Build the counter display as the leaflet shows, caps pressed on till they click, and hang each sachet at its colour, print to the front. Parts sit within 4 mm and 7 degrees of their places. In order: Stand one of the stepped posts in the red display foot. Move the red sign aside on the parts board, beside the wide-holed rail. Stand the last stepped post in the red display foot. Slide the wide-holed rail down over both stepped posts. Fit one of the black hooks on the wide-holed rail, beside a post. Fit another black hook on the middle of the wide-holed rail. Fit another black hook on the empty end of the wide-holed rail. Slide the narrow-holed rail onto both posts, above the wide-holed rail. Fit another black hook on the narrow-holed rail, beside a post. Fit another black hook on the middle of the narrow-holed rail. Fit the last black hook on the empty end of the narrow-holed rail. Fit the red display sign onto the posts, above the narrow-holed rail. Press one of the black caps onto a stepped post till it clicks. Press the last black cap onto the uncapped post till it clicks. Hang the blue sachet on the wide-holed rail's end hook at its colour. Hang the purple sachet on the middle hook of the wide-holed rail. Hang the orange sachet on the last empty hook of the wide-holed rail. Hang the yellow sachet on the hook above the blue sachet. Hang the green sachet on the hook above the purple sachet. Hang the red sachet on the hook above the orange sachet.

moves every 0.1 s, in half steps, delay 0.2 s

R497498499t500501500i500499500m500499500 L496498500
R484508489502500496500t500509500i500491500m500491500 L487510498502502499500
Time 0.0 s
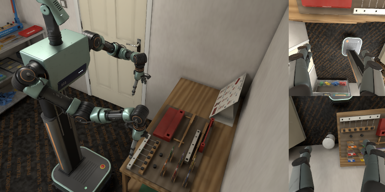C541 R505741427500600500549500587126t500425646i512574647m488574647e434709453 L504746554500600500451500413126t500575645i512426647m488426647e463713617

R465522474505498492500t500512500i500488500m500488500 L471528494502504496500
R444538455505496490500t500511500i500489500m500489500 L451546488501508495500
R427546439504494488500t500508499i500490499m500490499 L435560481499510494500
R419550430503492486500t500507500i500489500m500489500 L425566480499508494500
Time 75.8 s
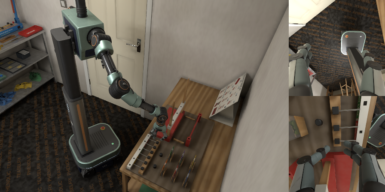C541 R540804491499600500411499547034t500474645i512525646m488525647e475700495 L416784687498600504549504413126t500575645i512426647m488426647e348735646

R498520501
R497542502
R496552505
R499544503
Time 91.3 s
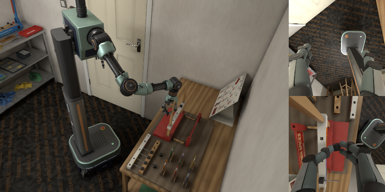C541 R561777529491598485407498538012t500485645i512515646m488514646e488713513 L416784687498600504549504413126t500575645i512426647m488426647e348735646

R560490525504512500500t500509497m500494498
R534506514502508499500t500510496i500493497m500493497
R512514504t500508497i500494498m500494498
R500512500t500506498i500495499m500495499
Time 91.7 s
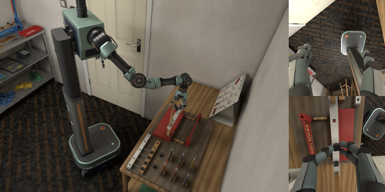C541 R576774536490599489412497547012t500485645i512515646m488514646e501713531 L416784687498600504549504413126t500575645i512426647m488426647e348735646

R497508499
R497504499m500495498
hold
hold
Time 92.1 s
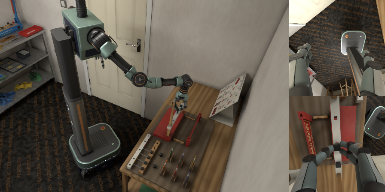C541 R577777536491599489412497547012t500485645i512515647m488514647e503712534 L416784687498600504549504413126t500575645i512426647m488426647e348735646

hold
hold
hold
hold
R497502502502510503500
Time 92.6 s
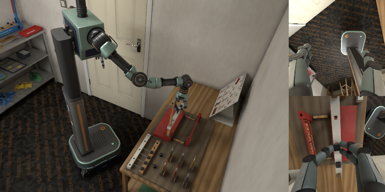C541 R577777536491599489412497547012t500485645i512515647m488514646e503713534 L416784687498600504549504413126t500575645i512426647m488426647e348735646

R498508504503518505500
R499510505502514503500
R497510502
R496510500
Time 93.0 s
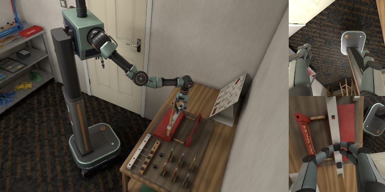C541 R577779536488599491416494554012t500485645i512515647m488514646e505712536 L416784687498600504549504413126t500575645i512426647m488426647e348735646

R496510500
R497506499
hold
R498498501
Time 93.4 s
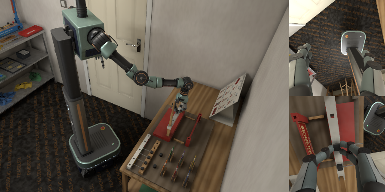C541 R577781536487599491417494555012t500485645i512515647m488514646e505711537 L416784687498600504549504413126t500575645i512426647m488426647e348735646

hold
R497498502
R496506500
R496514500
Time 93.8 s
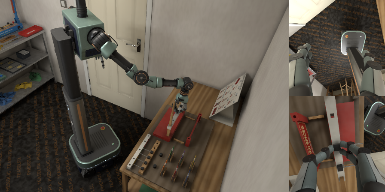C541 R577781536487599491416494555012t500485645i512515647m488514646e505711538 L416784687498600504549504413126t500575645i512426647m488426647e348735646

R497514499
R498508501
R498502501
hold
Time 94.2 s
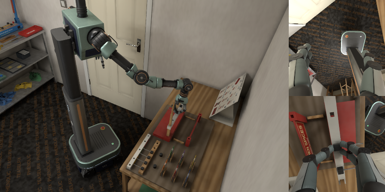C541 R577784536487599491416494555012t500485645i512515647m488514646e506712539 L416784687498600504549504413126t500575645i512426647m488426647e348735646

Rt500507497i500493497
Rt500506498i500494498m500496499
Rt500505498i500496498m500497499
Rt500502500i500499500m500499500
R498500501t500499500i500501500m500501500
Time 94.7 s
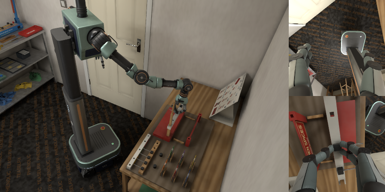C541 R577784536488599491416494555012t500485645i512515646m488514646e506711539 L416784687498600504549504413126t500575645i512426647m488426647e348735646

Rt500498500i500502500m500502500
Rt500497500i500504500m500504500
Rt500496500i500505500m500505500
R497500499t500494500i500507500m500508501
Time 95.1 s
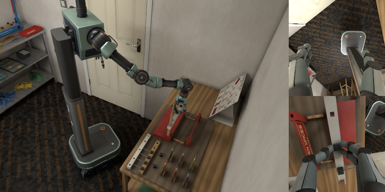C541 R577785536488599491416494555015t500483646i512516647m488514646e506711539 L416784687498600504549504413126t500575645i512426647m488426647e348735646

Ri500506500m500508501
Rt500497500i500505500m500508501
Rm500507501
Ri500499500m500501500
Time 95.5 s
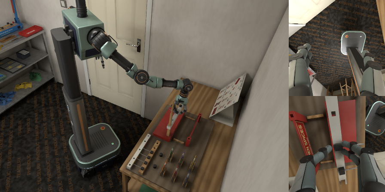C541 R577785536488599491416494555025t500478646i512522646m488519646e506711539 L416784687498600504549504413126t500575645i512426647m488426647e348735646

Rm500498500
hold
hold
R496474500t500497500i500502500m500502500
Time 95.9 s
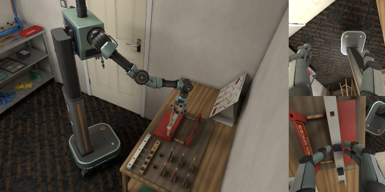C541 R577785536487599491416494555029t500477646i512523646m488523646e506711539 L416784687498600504549504413126t500575645i512426647m488426647e348735646

R497454499
R503444486501502497500
R507448470501504495500
R516458438503506489500i500501500
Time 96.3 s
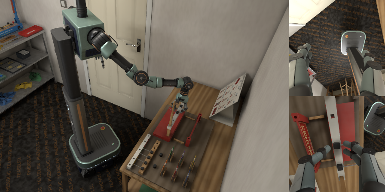C541 R577779536488599491416495555032t500475646i512524646m488524646e505711537 L416784687498600504549504413126t500575645i512426647m488426647e348735646

R524474413502508485500
R522488398503510482500
R517496394505512481500
R505506394505512481500
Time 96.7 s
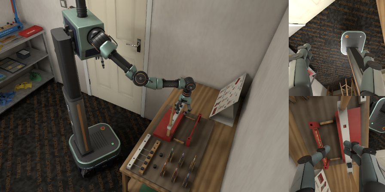C541 R581772522496600493419501559034t500474646i512525646m488525646e505707529 L416784687498600504549504413126t500575645i512426647m488426647e348735646

R493514396504512484500
R476522400501508486500
R459528406495504489500
R443534418491496496500
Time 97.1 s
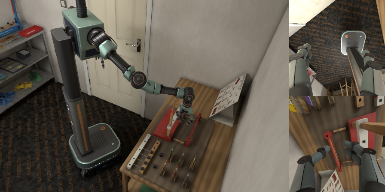C541 R583775500507600496425508566034t500474646i512525646m488525646e502702518 L416784687498600504549504413126t500575645i512426647m488426647e348735646

R431536425489492502500
R422538438488490507500
R418536450487488510500
R409536459488486515500
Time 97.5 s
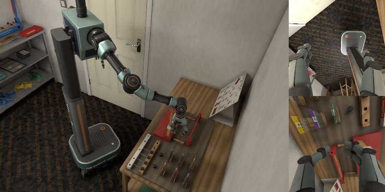C541 R571783483509599490423514563034t500474646i512525646m488525646e492701507 L416784687498600504549504413126t500575645i512426647m488426647e348735646

R404536465489486516500
R402536473491488520500
R399536477494488520500
R405536486495490519500
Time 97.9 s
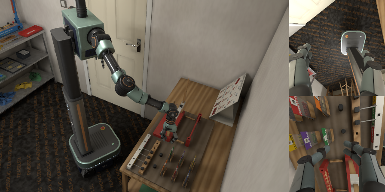C541 R552791474501598482416510554034t500474646i512525646m488525646e483697497 L416784687498600504549504413126t500575645i512426647m488426647e348735646

R412536490496492516500
R431536495497494514500
R455530499498496508500
R479522504
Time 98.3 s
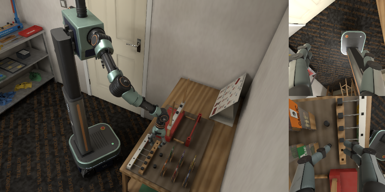C541 R533799471489597478412501548034t500474646i512525646m488525646e477694493 L416784687498600504549504413126t500575645i512426647m488426647e348735646

R492514502
R498508501
hold
R498500501
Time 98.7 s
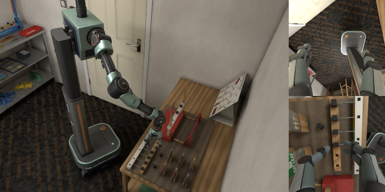C541 R529804471487597478412499547034t500474646i512525646m488525646e474698493 L416784687498600504549504413126t500575645i512426647m488426647e348735646

hold
R498498501
hold
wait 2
R501520502
